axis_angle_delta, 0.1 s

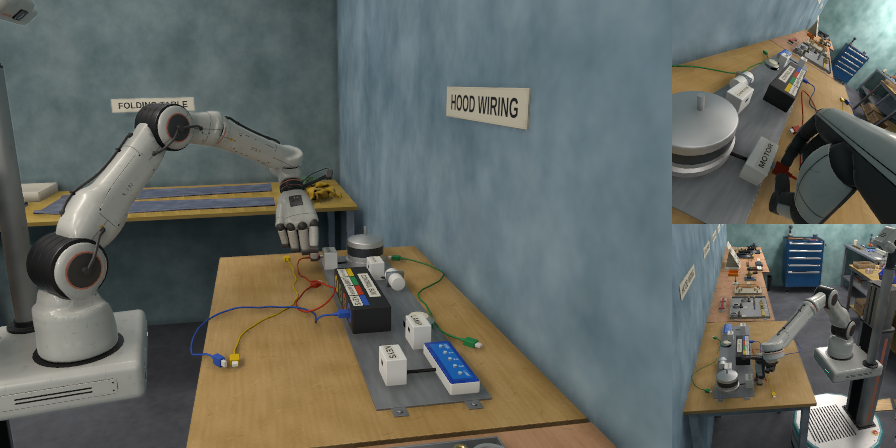R 619 229 21, 13 -5 -99, -17 -98 2, 3, tips 24 49 155, 26 81 157, 9 64 89, -14 61 80, -31 59 73. Base. Camera 251 -1172 483, 29 93 -24, 95 -30 -2

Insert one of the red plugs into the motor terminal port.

position: 0.4 -0.1 0.0; rotation: -0.06 0.04 -1.00 1.0; gripper: 0.0; thumb: 0.3 1.8 -0.9; index: 0.4 -1.8 -1.0; middle: 0.0 0.0 0.0; ring: 0.0 0.0 0.0; little: 0.1 -0.1 0.0
